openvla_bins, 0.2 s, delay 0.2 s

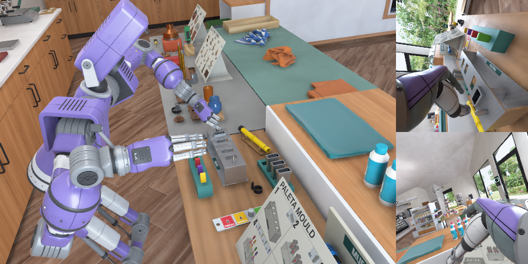R -39 29 804, 60 -4 80, 78 -20 -60, 96, tips 15 -12 123, 21 106 124, 4 106 125, -13 107 122. L 89 -30 1512, 73 51 46, -21 -47 86, 18, tips 15 -23 125, 15 -69 125, 7 -44 66, -10 -42 58. Base. Camera 926, -8 -85 -53

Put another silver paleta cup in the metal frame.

128 128 128 128 128 128 255 128 128 128 128 128 128 128 128 128 128 128 128 119 99 115 129 131 134 52 128 128 127 128 127 128 128 128 128 128 129 131 128 128 128
